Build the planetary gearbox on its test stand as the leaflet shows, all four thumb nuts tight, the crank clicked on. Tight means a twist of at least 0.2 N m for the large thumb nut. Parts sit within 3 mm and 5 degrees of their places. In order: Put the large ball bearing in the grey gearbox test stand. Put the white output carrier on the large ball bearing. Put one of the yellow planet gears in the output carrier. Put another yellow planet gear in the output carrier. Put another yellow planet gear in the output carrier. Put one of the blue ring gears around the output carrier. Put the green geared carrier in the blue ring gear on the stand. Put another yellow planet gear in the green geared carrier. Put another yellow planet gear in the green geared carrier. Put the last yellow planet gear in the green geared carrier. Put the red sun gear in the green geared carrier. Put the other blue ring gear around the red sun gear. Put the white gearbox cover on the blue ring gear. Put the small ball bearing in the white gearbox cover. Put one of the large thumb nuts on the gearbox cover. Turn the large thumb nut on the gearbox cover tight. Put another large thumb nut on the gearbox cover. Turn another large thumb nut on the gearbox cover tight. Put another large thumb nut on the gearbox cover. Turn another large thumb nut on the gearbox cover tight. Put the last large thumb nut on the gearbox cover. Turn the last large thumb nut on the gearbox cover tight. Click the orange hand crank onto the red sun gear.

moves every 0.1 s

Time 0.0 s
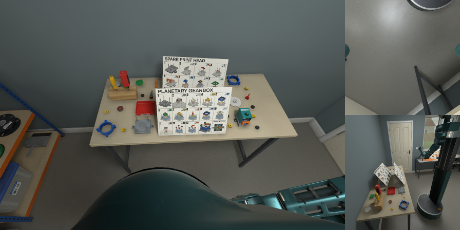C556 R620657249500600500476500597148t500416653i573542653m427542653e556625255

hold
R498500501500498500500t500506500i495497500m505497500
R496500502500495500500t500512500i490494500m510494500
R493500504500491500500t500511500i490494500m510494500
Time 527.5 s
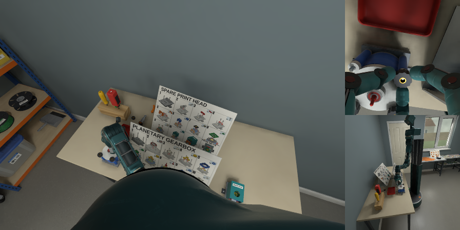C556 R431690331499600500579500438024t500480652i517510653m482510653e483642268

Rt500496499i504502499m497502499
Rt500496500i504502499m496502499
Rt500497501i503502500m497502500
hold
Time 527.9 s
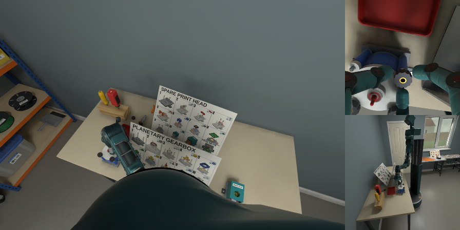C556 R431690331500600500578500438032t500476652i521512652m479512652e483642268

R500500500500497500500
R500500499500479499500
R501500500500460499500
R500500501500450500500
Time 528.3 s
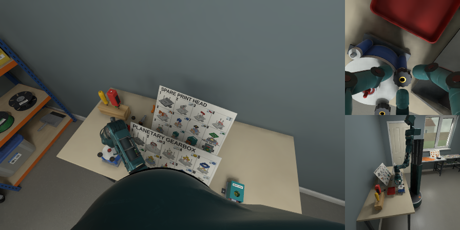C556 R431690331501600500596499471033t500476652i521512652m478512652e483641270

R500500501500448501500
R500500501500447501500
R500500500499451500500
R499499500499469500500
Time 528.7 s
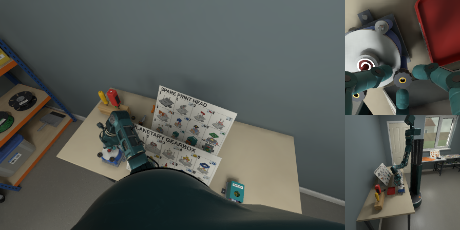C556 R431691331500600500591500541033t500476652i521512652m478512652e480637280

hold
hold
R501500500500500500500
hold
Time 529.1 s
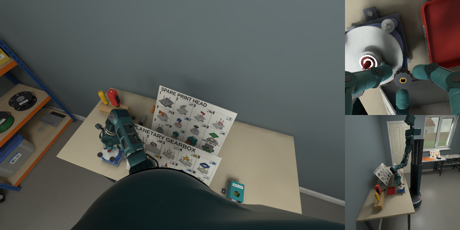C556 R431690331500600500589500545033t500476652i521512652m478512652e479636282

hold
hold
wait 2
R500501500
hold
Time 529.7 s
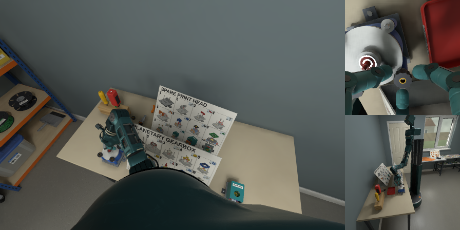C556 R431691331500600500589500545033t500476652i521512652m478512652e479636282

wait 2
Rt500505500i496498500m503498500
hold
Rt500505500m503498500
Rt500505500i496498500m504498500
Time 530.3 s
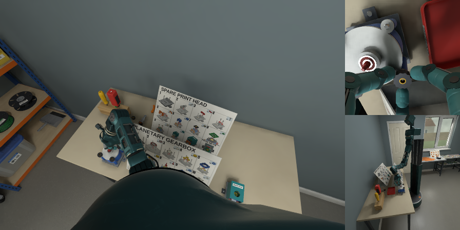C556 R431691331500600500589500545025t500480652i518510652m481511652e479636282

Rt500505500i496498500
Rt500500499i496498500m504498500
R501500500t500506497i493496497m507496497
Rt500517491i481489488m519489488
Rt500526485i470483477m529483478
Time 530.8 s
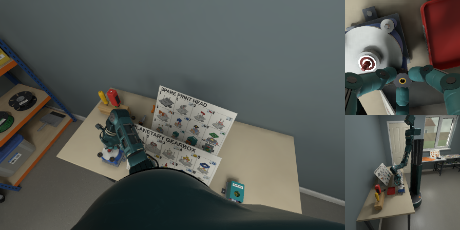C556 R431691331500600500589500545020t500482652i516509652m484509652e479636282

Rt500528484i469482476m531482477
Rt500527484
Rm530483478
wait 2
R501499500500512500500
R501499500500524500500
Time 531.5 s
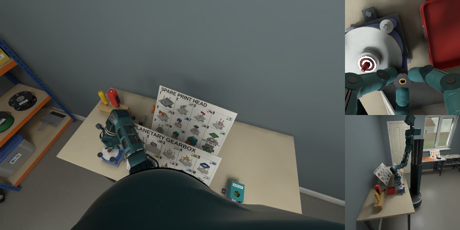C556 R431691331500600500590500544018t500483652i515509652m484509651e479636281

R501499500500530500500
R500499500500529500500
R500499500500519500500
hold
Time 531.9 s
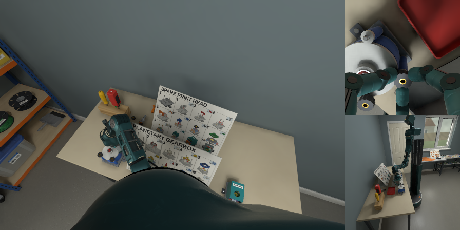C556 R431691331500600499600500505019t500483652i515509652m484509651e482639276

hold
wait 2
R501498500
hold
hold
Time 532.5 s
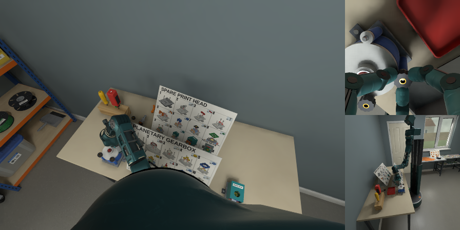C556 R431691331500600500600500504019t500483652i515509652m484509651e482639275

R501498500500514500500
R501498500500526500500
R501498499501531500500
R501498499501529500500
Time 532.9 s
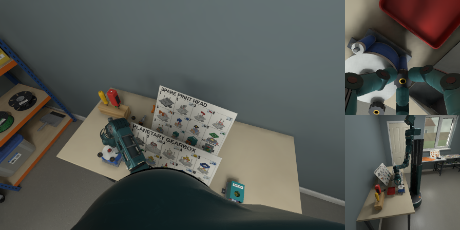C556 R431691331500600500597500477019t500483652i515509652m484509651e483641272

R501498500500519500500
R501498500500509500500
hold
hold
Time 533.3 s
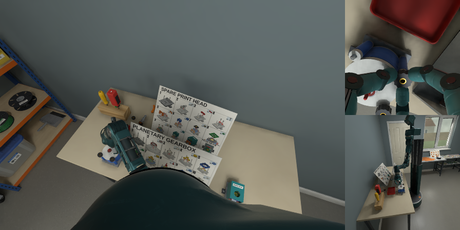C556 R431691331500600500592500461019t500483652i515509652m484509651e483642270

R501498500500509500500
R501498500500516500500
R501498499500519500500
R501498498500518500500t500525485i470481476m531481476
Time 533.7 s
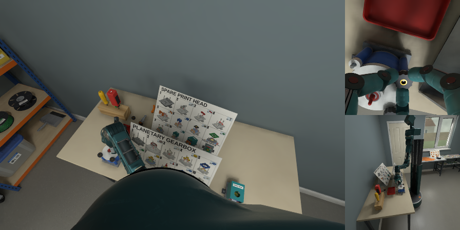C556 R431691331499600500583501444018t500485651i515509652m483510652e484642268

R501499498500512500500
hold
hold
Rt500517491i476486484m525485484
Rt500506497i491495496m509494496
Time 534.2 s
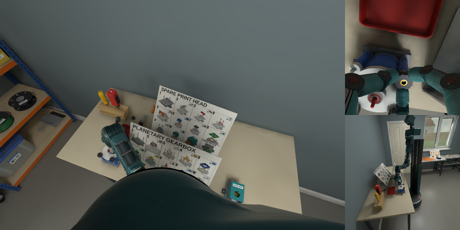C556 R431691332499600500579501439019t500485651i515509652m482510652e483642267

Rt500499500i501500500m500500501
Rt500499500m499500500
R501499497t500499499i501501499m499501499
Rt500499499i501501499m498501499
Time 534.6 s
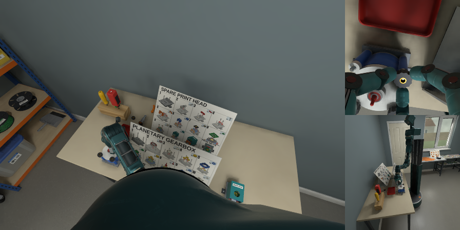C556 R431690332499600500579501438024t500481652i518510652m481511652e483642268

Rt500498499i503502499m497502500
Rt500498499m499501500
Ri502501500
Rt500499500
R500499500t500498501
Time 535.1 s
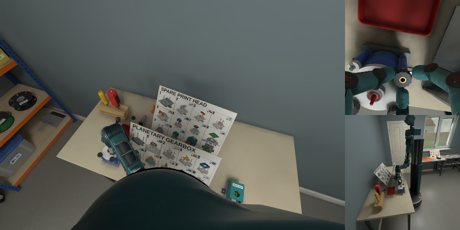C556 R431690331500600500579501438029t500479651i520512651m479512652e483642267

R500495500t500497501i501500501
R501489500t500497501
R501482500m500500501
R500479500
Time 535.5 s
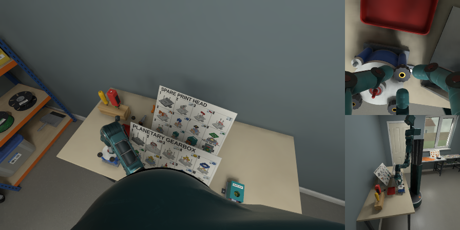C556 R431686331499600500579501438032t500476652i521512652m479512652e483642268

R500486500
R500495500t500499501
hold
hold
hold
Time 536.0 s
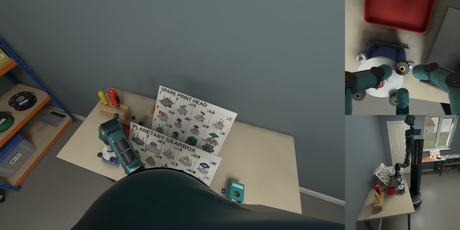C556 R431683331500600500579500438032t500475653i521512652m479512653e482642268

hold
hold
R499501500
hold
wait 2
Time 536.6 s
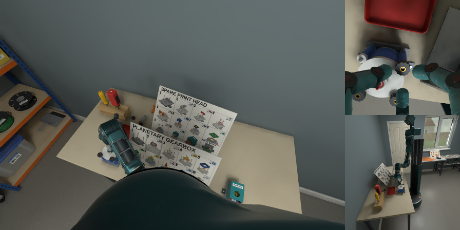C556 R431683331500600500579500438032t500475653i521512652m479512653e482642268

R497492500500498500500
R493483499500495500500
R493474494500491500500
R495468487501487500500
